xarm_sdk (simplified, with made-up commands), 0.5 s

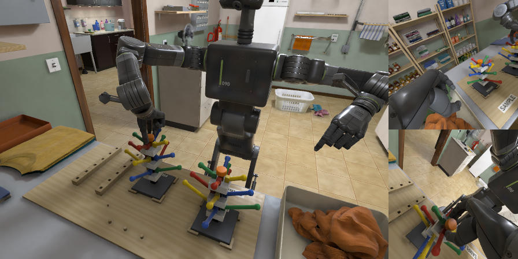R 444 -201 247, 0 0 -100, -97 -23 0, 34, tips 15 22 124, 24 71 125, 6 72 125, -10 40 66, -22 39 60. L 362 325 313, 15 -39 -91, -93 26 -26, 18, tips 15 -24 124, 16 -70 125, 6 -44 74, -10 -40 66, -22 -39 60. Base. Camera 959 189 644, -80 -34 -50, -40 92 2
right.set_servo_cartesian([443.6, -201.4, 246.9, -179.8, -0.1, -76.5])
right.set_gripper_position(300)
right.move_thumb(15.1, 22.4, 124.4)
right.move_index(24.1, 71.0, 125.1)
right.move_middle(6.2, 71.6, 125.3)
right.move_ring(-9.8, 40.3, 65.7)
right.move_little(-21.6, 39.3, 59.6)
left.set_servo_cartesian([361.6, 324.9, 312.7, -164.1, -19.0, -110.7])
left.set_gripper_position(160)
left.move_thumb(15.1, -23.8, 124.0)
left.move_index(15.6, -69.9, 125.3)
left.move_middle(6.0, -43.8, 74.1)
left.move_ring(-9.7, -40.4, 65.9)
left.move_little(-21.6, -39.1, 59.9)
base.move(0.0, 0.0, 0.0)

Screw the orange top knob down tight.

right.set_servo_cartesian([443.2, -200.1, 246.8, -179.9, -0.2, -81.2])
right.set_gripper_position(232)
right.move_thumb(15.7, 30.8, 122.9)
right.move_index(23.2, 67.1, 124.7)
right.move_middle(6.2, 66.3, 124.3)
right.move_ring(-9.9, 40.4, 65.4)
right.move_little(-21.2, 39.3, 59.1)
left.set_servo_cartesian([361.7, 325.8, 312.4, -164.1, -19.0, -110.7])
left.set_gripper_position(156)
left.move_thumb(15.1, -23.9, 124.0)
left.move_index(15.5, -69.5, 125.2)
left.move_middle(5.9, -43.9, 74.3)
left.move_ring(-9.7, -40.5, 65.9)
left.move_little(-21.1, -39.1, 59.3)
base.move(0.1, -0.1, 0.0)
